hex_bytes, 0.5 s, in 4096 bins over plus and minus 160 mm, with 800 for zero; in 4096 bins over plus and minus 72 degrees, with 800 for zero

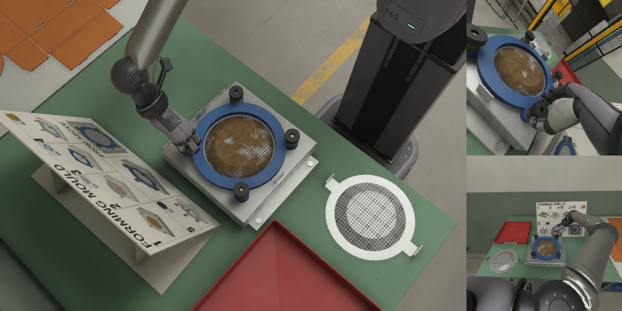R -132 896 419, 0 100 0, 76 0 -65, 27, tips 13 19 104, 20 59 105, 5 59 105, -9 34 55. Base. Camera 991, -3 92 39, 100 3 0

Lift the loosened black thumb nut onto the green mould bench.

8097FC7CD8008006E0DC88008307FE7F17D57FA8007EC7FC8008017DC800800800
